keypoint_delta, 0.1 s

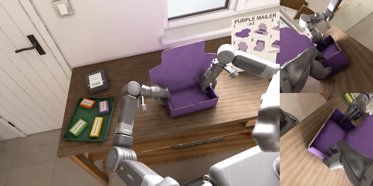R 277 725 597, 30 95 6, -94 31 -17, 0, tips 16 39 124, 16 57 123, 7 45 63, -10 43 56, -22 42 51. L 44 719 541, 34 94 10, -91 35 -22, 1, tips 18 -34 123, 18 -53 125, 7 -46 62, -10 -43 56, -22 -42 51. Base. Camera 770, -11 75 65, 99 14 0

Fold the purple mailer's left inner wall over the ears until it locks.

R501508500504499500505499500t506537480i506471484m500500501r500499501l501500500 L500519501503500499495503497t502492498i502516494m500500500r500500500l500500500 B500500500
